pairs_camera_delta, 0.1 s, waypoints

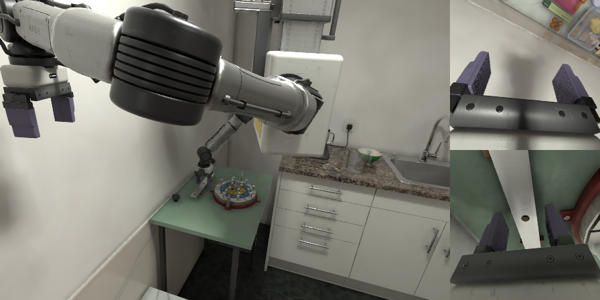R -125 184 1483, -6 93 36, 95 16 -25, 56. L -335 -52 480, -6 93 36, -3 36 -93, 94. Base. Camera 1572, 6 -93 -36

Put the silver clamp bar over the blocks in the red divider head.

R: position x=-1 y=+11 z=+4 rotation rx=+0.1 ry=-0.5 rz=+0.3 grip=-44 | L: position x=+0 y=-1 z=+0 | base forward=+0 left=+0 turn_left=+0.0
